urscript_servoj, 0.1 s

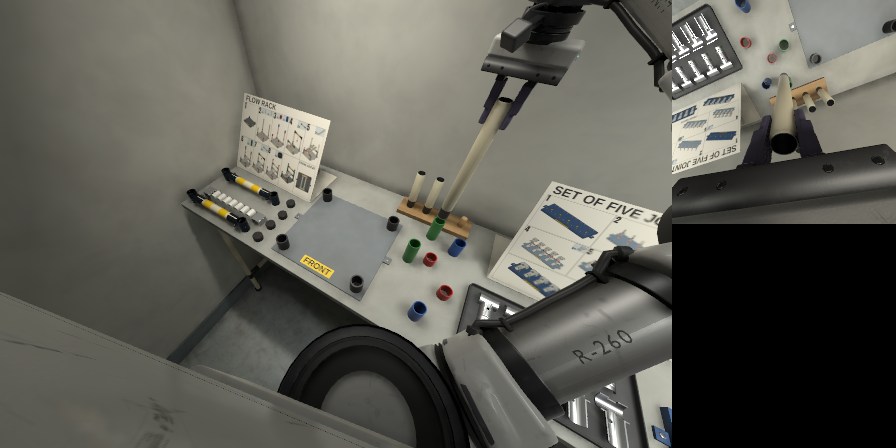R joints 60 120 -74 75 -63 111 -131, 737 -142 420, 0 0 -100, 41 91 0, 26. Torso joints 683. Base. Camera 244 23 620, 61 19 -77, 29 -96 0
servoj([1.0500, 2.0926, -1.2936, 1.3172, -1.1068, 1.9332, -2.2917])
rq_move(194)
set_torso([0.683])
set_base([0.000, 0.000, 0.0000])

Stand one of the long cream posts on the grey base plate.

servoj([1.0133, 2.0726, -1.2688, 1.3817, -1.0985, 1.9232, -2.3431])
rq_move(217)
